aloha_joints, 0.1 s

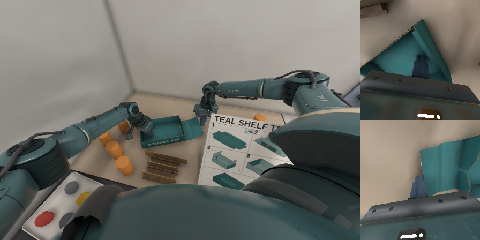R joints 71 59 -96 82 -90 66 -147, 465 -365 882, -3 11 -99, 20 98 10, 0. L joints 71 -9 -100 38 97 -59 -18, 535 -95 866, -1 -28 -96, 88 46 -14, 0. Torso joints 490. Base. Head -28 47. Camera 97 -37 1418, 61 -32 -73, -46 -89 0
[1.244, -0.149, -1.754, 0.655, 1.698, -1.036, -0.314, 0.00, 1.247, 1.035, -1.677, 1.438, -1.570, 1.157, -2.558, 0.00, 0.490, 0.000, 0.000, 0.000, -0.481, 0.819]

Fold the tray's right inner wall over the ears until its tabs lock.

[1.218, -0.168, -1.755, 0.610, 1.702, -1.031, -0.341, 0.00, 1.249, 1.102, -1.651, 1.543, -1.589, 1.077, -2.493, 0.00, 0.489, 0.000, 0.000, 0.000, -0.481, 0.819]
